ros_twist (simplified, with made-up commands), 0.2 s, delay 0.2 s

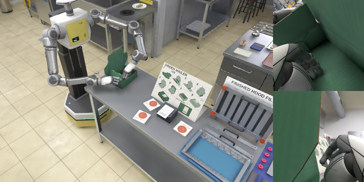R 680 -41 78, 40 75 -54, 72 11 69, 29, tips 15 20 122, 16 82 123, 7 47 80, -11 43 71. L 633 99 18, -8 -2 -100, -1 100 -2, 43, tips 14 -21 133, 25 -81 135, 6 -80 135, -11 -82 131. Base. Camera 1723 -945 1245, -50 54 -68, 73 68 -1

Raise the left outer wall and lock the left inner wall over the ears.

right_twist: {linear: {x: -0.015, y: 0.021, z: -0.006}, angular: {x: -0.41, y: -0.08, z: 0.57}}
right_gripper: {position: 0.029}
right_thumb: {thumb_x: 0.000, thumb_y: 0.000, thumb_z: 0.000}
right_index: {index_x: 0.000, index_y: 0.000, index_z: 0.000}
right_middle: {middle_x: 0.000, middle_y: 0.000, middle_z: 0.000}
right_ring: {ring_x: 0.000, ring_y: 0.000, ring_z: 0.000}
left_twist: {linear: {x: 0.000, y: 0.000, z: 0.000}, angular: {x: 0.00, y: 0.00, z: 0.00}}
left_gripper: {position: 0.063}
left_thumb: {thumb_x: 0.000, thumb_y: 0.005, thumb_z: 0.001}
left_index: {index_x: 0.000, index_y: 0.000, index_z: 0.000}
left_middle: {middle_x: 0.000, middle_y: 0.000, middle_z: 0.000}
left_ring: {ring_x: 0.000, ring_y: 0.000, ring_z: 0.000}
cmd_vel: {linear: {x: 0.000, y: 0.000}, angular: {z: 0.00}}
